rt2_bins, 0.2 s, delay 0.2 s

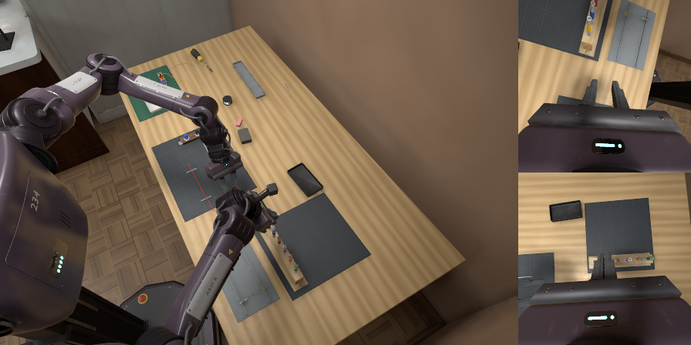R 560 140 1015, 50 18 -84, 34 -94 0, 1. L 448 283 960, 12 -49 -86, -87 -47 14, 26. Base. Camera 488 -292 1905, 5 55 -83, 99 -16 -5

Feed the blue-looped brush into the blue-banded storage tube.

0 128 128 120 128 128 128 255 128 128 128 128 128 128 195 128 128 128
